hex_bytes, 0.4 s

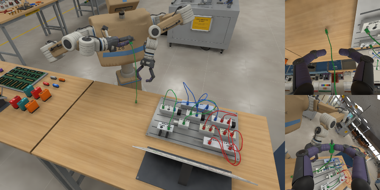R -72 402 846, 80 19 57, 55 -62 -56, 7, tips 0 -13 129, 0 10 130. L -22 695 881, -24 88 -40, 85 0 -52, 30, tips 0 24 129, 0 -23 130. Base. Camera 871, -3 68 73, 100 4 0

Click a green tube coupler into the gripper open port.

8C48A67D3800800800FFF800800800800800800800800800800800800C2C800800800800800800800800800
